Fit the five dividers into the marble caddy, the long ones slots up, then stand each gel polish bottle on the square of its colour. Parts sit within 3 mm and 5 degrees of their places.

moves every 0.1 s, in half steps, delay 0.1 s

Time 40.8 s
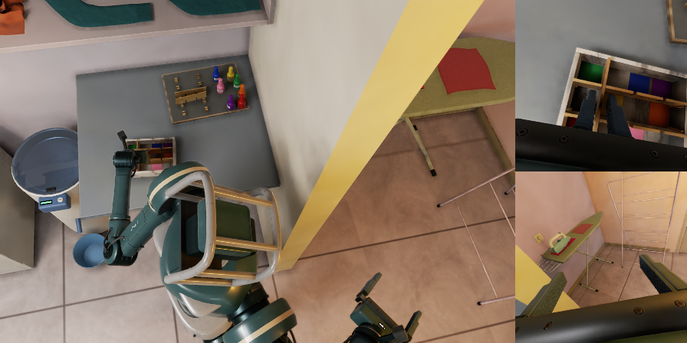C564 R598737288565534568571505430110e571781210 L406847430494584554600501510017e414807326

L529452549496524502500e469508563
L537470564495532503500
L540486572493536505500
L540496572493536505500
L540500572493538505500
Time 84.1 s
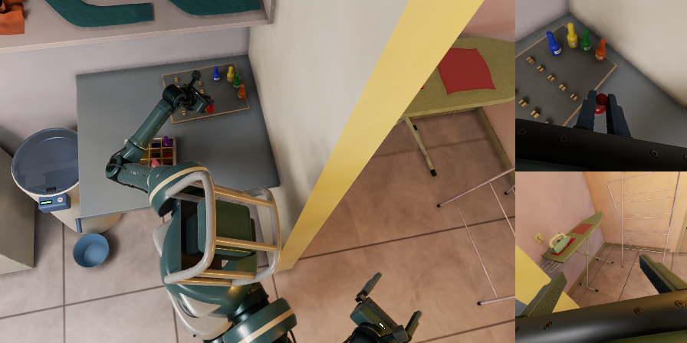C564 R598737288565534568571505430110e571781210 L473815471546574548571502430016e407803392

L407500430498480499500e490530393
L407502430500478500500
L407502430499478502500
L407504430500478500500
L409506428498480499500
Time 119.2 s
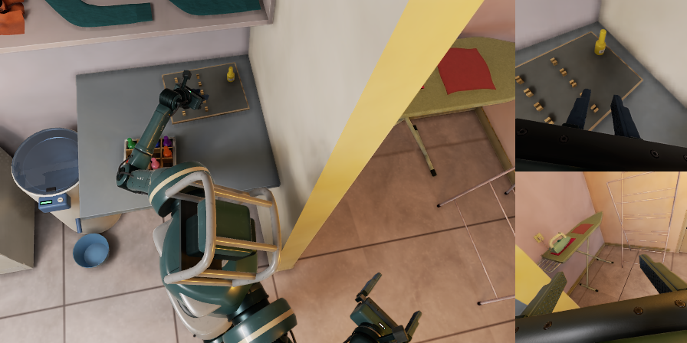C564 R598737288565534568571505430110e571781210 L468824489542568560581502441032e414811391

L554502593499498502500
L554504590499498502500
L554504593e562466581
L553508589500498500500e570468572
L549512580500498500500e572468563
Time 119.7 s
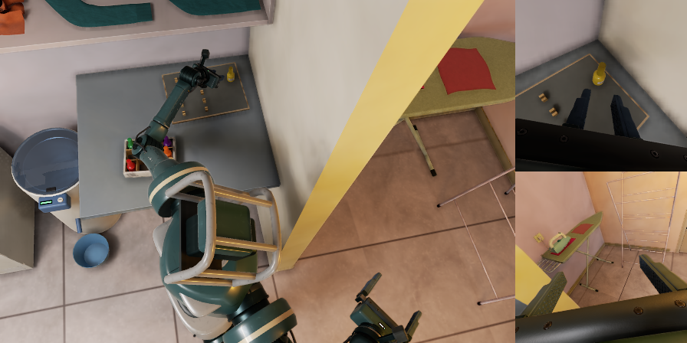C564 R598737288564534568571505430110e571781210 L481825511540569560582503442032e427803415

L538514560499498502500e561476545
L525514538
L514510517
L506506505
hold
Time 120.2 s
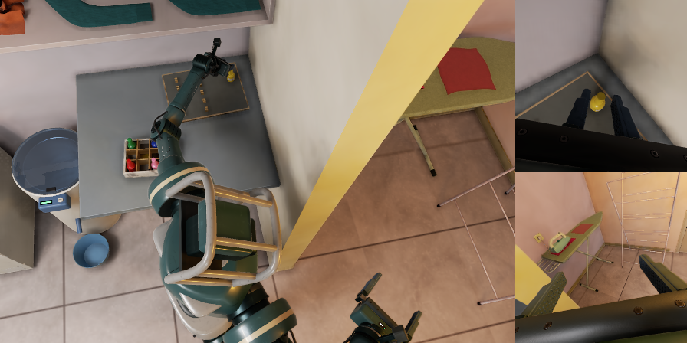C564 R598737288565534568571505430110e571781210 L490827527538570560583503444032e440797425

hold
hold
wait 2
L500502497
hold
hold
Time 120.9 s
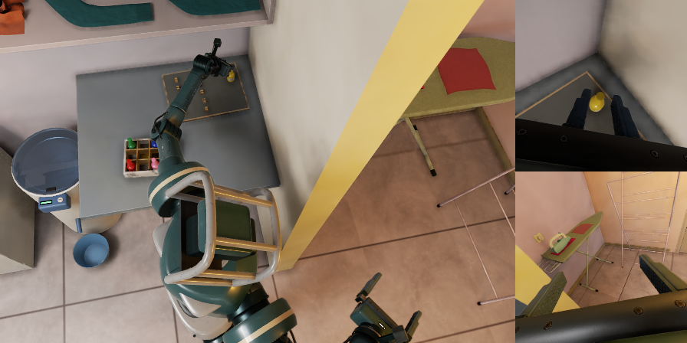C564 R598737288565534568571505430110e571781210 L490828527539570560582503444032e440797425

hold
L503510505
L508524509
L512538513
L514542515
L511540512
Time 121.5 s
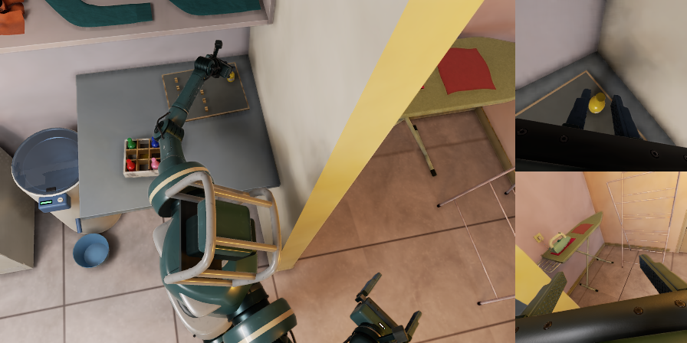C564 R598737288565534568571505430110e571781210 L491831528539570560582503443032e443798425

L508532509
L503518505
hold
hold
hold
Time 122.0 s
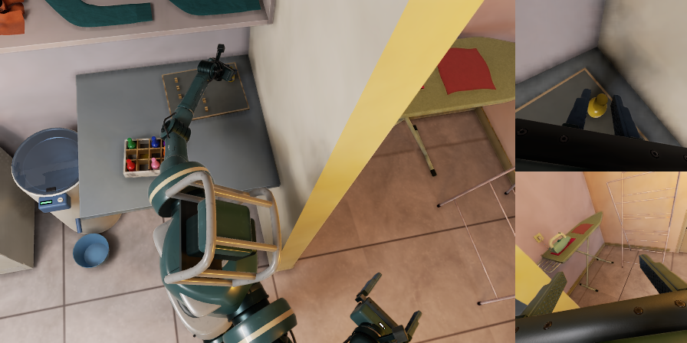C564 R598737288565534568571505430110e571781210 L493839531539570560582503443032e448798426

hold
hold
L499498502
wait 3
L500500500501500498480
hold
hold
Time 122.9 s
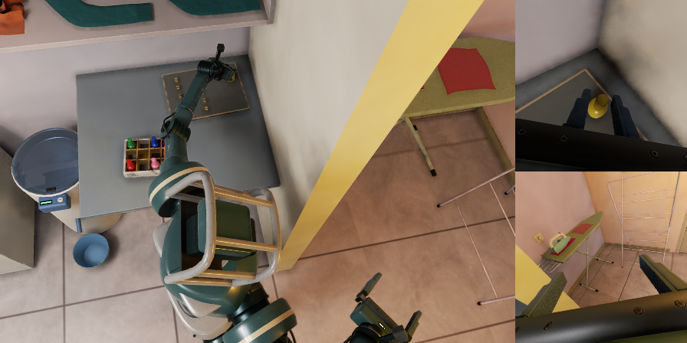C564 R598737288565534568571505430110e571781210 L493839531539569561582503443027e448798426

hold
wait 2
L500500500500500500494
Le493492502
Le488486508
L499494502
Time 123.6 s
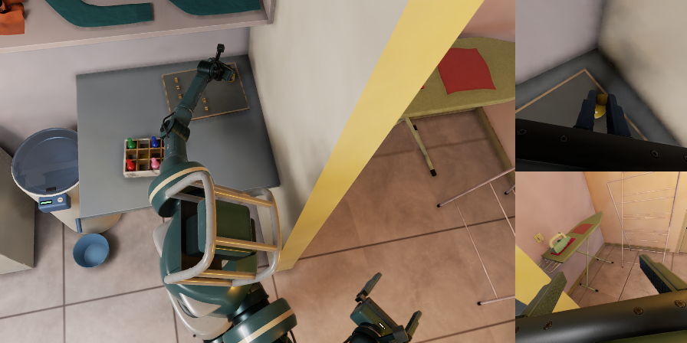C564 R598737288564534568571505430110e571781210 L493839531539569561582503443016e447798426

L497478500e485486508
L498456499
L494426495
L488406484
L468406464499498502500
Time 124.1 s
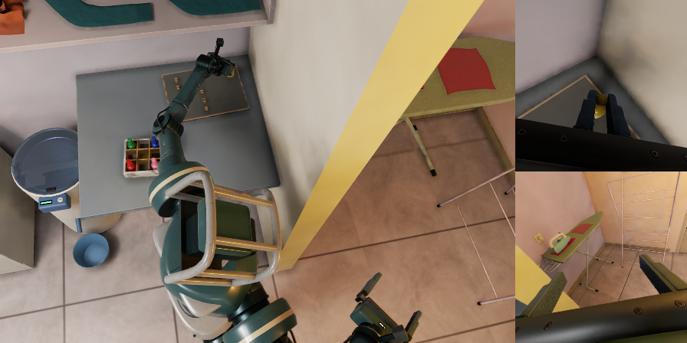C564 R598737288565534568571505430110e571781210 L492828530539569561582503444016e442793428

L454424444497496500500e415480473
L446450429e417508452
L440476423500496500500
L432494417
L426500411500494500500
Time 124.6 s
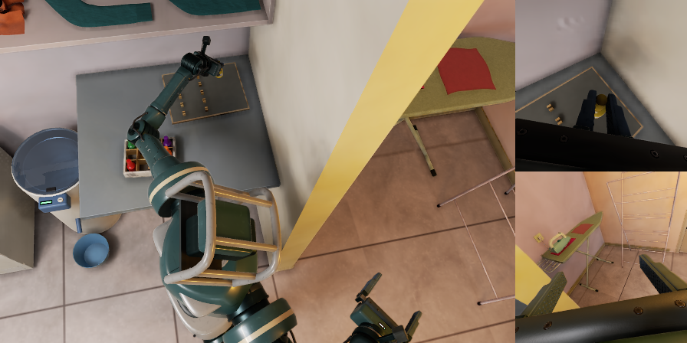C564 R598737288565534568571505430110e571781210 L480813514537569562584503446016e423792420

L422502410499494502500
L421502407499494502500
L423504409500494500500
L423504409498494499500
L424504410
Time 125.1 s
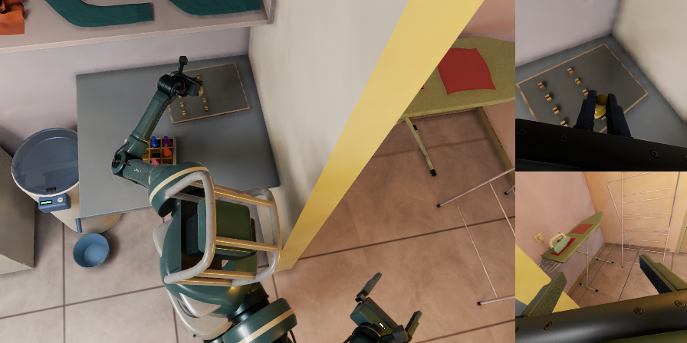C564 R598737288565534568571505430110e571781210 L461813490534569563587503450016e410804397

L424504407499496502500
L426504409500494500500
L424504407498494499500
L423504406498494499500
L424504407
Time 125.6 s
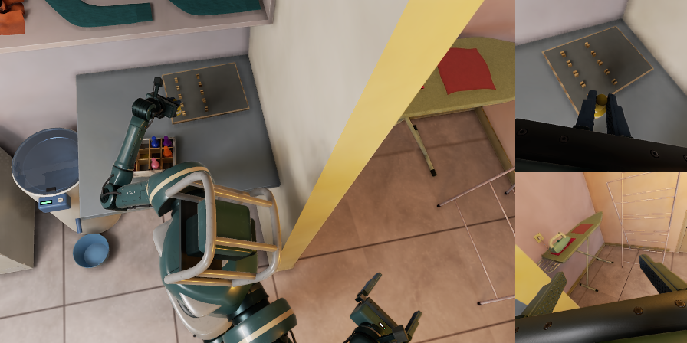C564 R598737288565534568571505430110e571781210 L442813467532570564589502454016e404809371

L424502407500496500500
L424502407500494500500
L427508407500494500500
L427514407500494500500
L434532418
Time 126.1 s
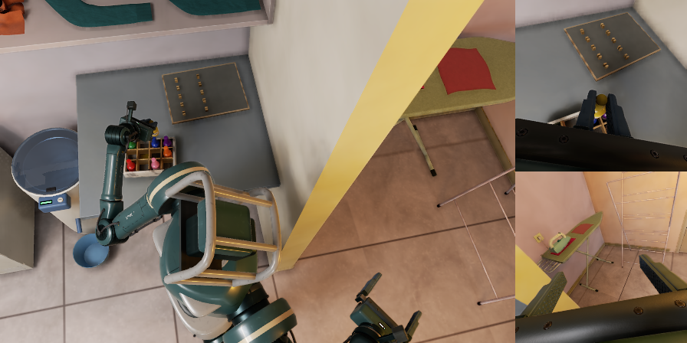C564 R598737288565534568571505430110e571781210 L423814443529570565591502458016e406808342

L444552430498496499500
L463560454e536498444
L483552477e517490465
L495532493e502490483
Le498494493
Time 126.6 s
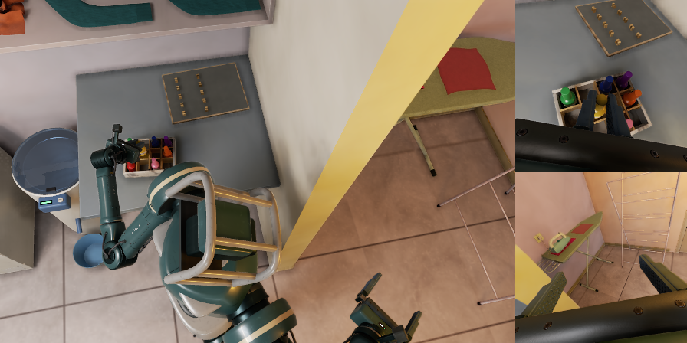C564 R598737288565534568571505430110e571781210 L413825430528570566592501460016e415806324

hold
hold
L500514503e498496496
L500530503502500501500e501496493
L499546502e499490489
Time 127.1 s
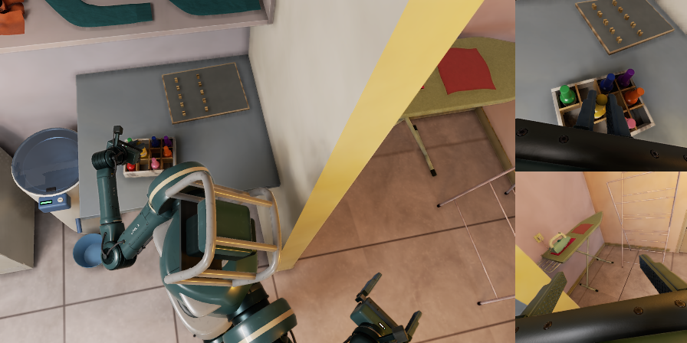C564 R598737288565534568571505430110e571781210 L413828430528570565592501460016e414805323

L500552500e501492490
L500546500e500494494
L500530500e498496496
L498514499e497496497
Le498498499
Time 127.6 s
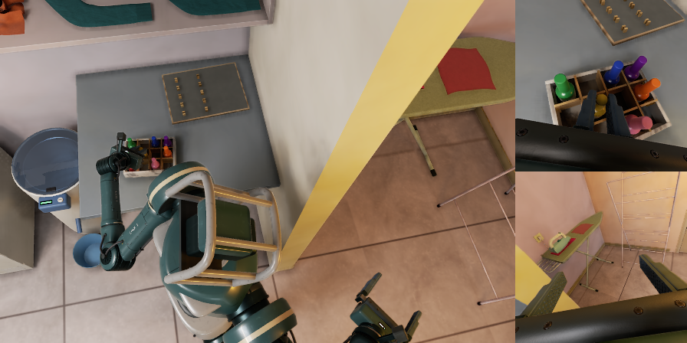C564 R598737288565534568571505430110e571781210 L413838430528570566592502460016e414803321

hold
L500502500
L500502500498498499516
hold
hold
hold
